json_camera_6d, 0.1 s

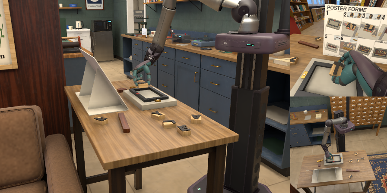R -15 -70 1472, 13 95 -27, -97 7 -22, 31, tips 15 14 125, 15 77 125, 6 44 72, -10 41 63, -21 39 57. Base. Camera 450, -1 -96 -29
{"arm": {"position": [-0.015, -0.070, 1.472], "rotation": [0.192, -0.288, -0.938, -0.972, 0.073, -0.221], "gripper": 0.031, "thumb": [0.015, 0.014, 0.125], "index": [0.015, 0.077, 0.125], "middle": [0.006, 0.044, 0.072], "ring": [-0.010, 0.041, 0.063], "little": [-0.021, 0.039, 0.057]}, "base": [0.000, 0.000, 0.000]}

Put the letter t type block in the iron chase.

{"arm": {"position": [-0.013, -0.078, 1.528], "rotation": [0.293, -0.299, -0.908, -0.934, 0.114, -0.339], "gripper": 0.015, "thumb": [0.016, 0.025, 0.123], "index": [0.016, 0.066, 0.124], "middle": [0.006, 0.044, 0.070], "ring": [-0.010, 0.041, 0.061], "little": [-0.021, 0.040, 0.056]}, "base": [0.000, 0.000, 0.000]}
